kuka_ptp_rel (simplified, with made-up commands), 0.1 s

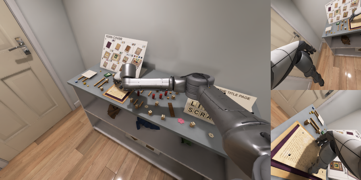R joints 68 35 -74 92 36 -58 34, 759 -37 33, 27 -23 -94, 73 68 5, 94, tips 9 -6 133, 26 110 135, 6 98 135, -11 98 131. L joints -12 84 50 132 90 -92 35, 424 499 301, 0 0 -100, -100 0 0, 104, tips 9 10 133, 25 -112 135, 7 -113 135, -11 -113 131. Torso joints 650. Base. Head -11 41. Camera 137 -14 536, 73 -14 -66, -19 -98 0

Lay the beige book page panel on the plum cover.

R: PTP_REL {A1 -0.15, A2 -0.08, A3 -0.04, A4 -0.07, A5 -0.20, A6 0.08, A7 0.06}
R: GRIP(79.4)
